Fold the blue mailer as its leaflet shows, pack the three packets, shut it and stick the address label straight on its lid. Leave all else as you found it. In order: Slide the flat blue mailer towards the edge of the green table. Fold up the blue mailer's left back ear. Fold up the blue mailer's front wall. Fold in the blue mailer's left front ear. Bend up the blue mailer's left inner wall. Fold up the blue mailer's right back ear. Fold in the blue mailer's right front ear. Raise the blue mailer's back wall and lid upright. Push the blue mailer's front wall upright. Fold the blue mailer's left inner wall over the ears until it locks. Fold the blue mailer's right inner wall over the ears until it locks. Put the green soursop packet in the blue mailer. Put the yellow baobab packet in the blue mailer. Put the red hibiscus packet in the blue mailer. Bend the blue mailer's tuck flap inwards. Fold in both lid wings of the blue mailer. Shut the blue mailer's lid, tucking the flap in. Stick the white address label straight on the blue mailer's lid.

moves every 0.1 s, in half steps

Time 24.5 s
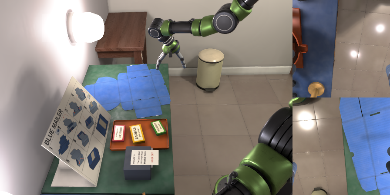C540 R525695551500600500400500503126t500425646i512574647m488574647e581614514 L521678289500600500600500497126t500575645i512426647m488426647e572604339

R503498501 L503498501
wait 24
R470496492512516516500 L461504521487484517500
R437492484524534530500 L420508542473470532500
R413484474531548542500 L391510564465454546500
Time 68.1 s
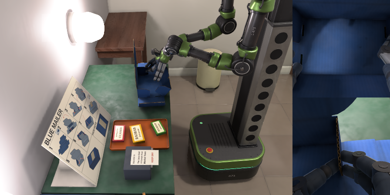C540 R491729595423564496495500600000t500492644i512506646m488506646e615674632 L509713565458591499499501600126t500573646i512426647m488431648e610675521

L668510501511458531500t500504498
L660528499511460531500t500503499m500496499
R503506498 L643546499508464530500
L599580500508476521500
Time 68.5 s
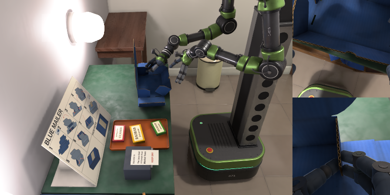C540 R491729595423564496495500600000t500492644i512506646m488506646e615674632 L535717564444583491476494597126t500576645i512426647m488426647e638670504

L550614503505488513500t500499500
R502506499 L482598501
L429552498
L407498496
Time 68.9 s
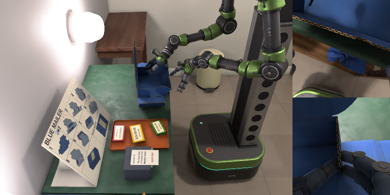C540 R491729594423564496495500600000t500492644i512506646m488506646e615674632 L532731564441580491474492596126t500575645i512426647m488426647e638669501

L416468496
L438464497
R502506499500498500500 L452470498t500501501
R501506497498498513500 L468482498
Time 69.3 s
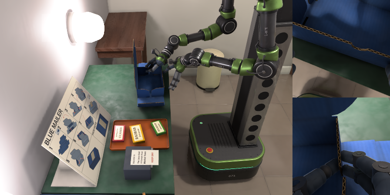C540 R491729594423563496495500600000t500492644i512506646m488506646e615674632 L521726564442581491474492596126t500575646i512426647m488426647e633672508

R502506496497498530500 L481490499
R503508498497500541500
R507508500498500548500 L498498501t500501499
R506508503501502537500 L515498498
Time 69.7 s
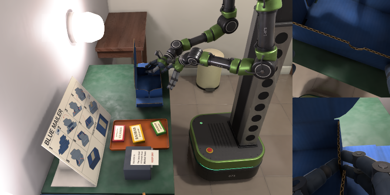C540 R491729594411545494494501600000t500492644i512506647m488506645e618674633 L520725564442581492475492596126t500574646i512426647m488426647e632672510

L533498490
L541496448494504494500t500501499
L534492399486514488500
R501510502501498506500 L522486360480522482500
